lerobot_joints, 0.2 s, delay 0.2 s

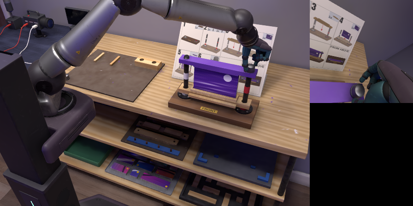R joints 57 50 1 58 24 40 -42, 501 -546 238, 0 0 -100, 87 -49 0, 24, tips 14 20 125, 15 74 126, 7 44 74, -10 42 64, -22 40 58. Torso joints 757. Base. Camera -499 -653 847, 69 35 -63, 42 -91 -4
{"j1.pos": 57.0, "j2.pos": 50.5, "j3.pos": 1.0, "j4.pos": 57.8, "j5.pos": 24.2, "j6.pos": 40.4, "j7.pos": -41.6, "grip.pos": 25, "thumb_x.pos": 14.4, "thumb_y.pos": 20.0, "thumb_z.pos": 124.8, "index_x.pos": 15.3, "index_y.pos": 74.0, "index_z.pos": 125.8, "middle_x.pos": 6.6, "middle_y.pos": 43.5, "middle_z.pos": 74.0, "ring_x.pos": -9.7, "ring_y.pos": 41.6, "ring_z.pos": 64.3, "little_x.pos": -22.0, "little_y.pos": 39.9, "little_z.pos": 58.1, "t1.pos": 757.1, "forward.pos": 0.0, "left.pos": 0.0, "turn_left.pos": 0.0}

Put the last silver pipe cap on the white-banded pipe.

{"j1.pos": 53.8, "j2.pos": 39.2, "j3.pos": 0.7, "j4.pos": 71.5, "j5.pos": 23.6, "j6.pos": 37.0, "j7.pos": -39.2, "grip.pos": 27, "thumb_x.pos": 14.6, "thumb_y.pos": 18.3, "thumb_z.pos": 124.8, "index_x.pos": 15.1, "index_y.pos": 75.7, "index_z.pos": 125.6, "middle_x.pos": 6.5, "middle_y.pos": 43.9, "middle_z.pos": 73.4, "ring_x.pos": -9.7, "ring_y.pos": 40.2, "ring_z.pos": 65.6, "little_x.pos": -20.7, "little_y.pos": 38.6, "little_z.pos": 59.1, "t1.pos": 757.1, "forward.pos": -0.1, "left.pos": -0.1, "turn_left.pos": 0.0}
